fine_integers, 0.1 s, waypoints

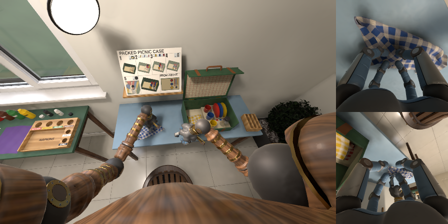R 396 -153 189, 21 27 -94, -1 96 27, 36, tips 0 -28 179, 28 0 179, 0 28 179, -27 0 179. L 580 90 27, 0 0 -100, -99 11 0, 33, tips 0 27 179, 27 0 179, 0 -26 179, -26 0 179. Base. Camera 103 -10 1006, 53 -7 -84, -13 -99 0
39635,-15269,18873,217,29034,4091,3606,0,-2766,17881,2774,2,17922,2,2800,17920,-2744,32,17901,58026,9005,2687,-20948,23363,46,3316,0,2666,17921,2663,-8,17928,-5,-2610,17865,-2604,41,17909,0,0,0

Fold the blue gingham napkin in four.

39717,-15310,18838,50,29071,3979,3614,0,-2776,17881,2787,10,17919,3,2811,17916,-2756,32,17898,58016,9002,2293,-20943,23364,47,3317,0,2662,17925,2652,-7,17932,-5,-2607,17871,-2593,41,17912,-10,10,1
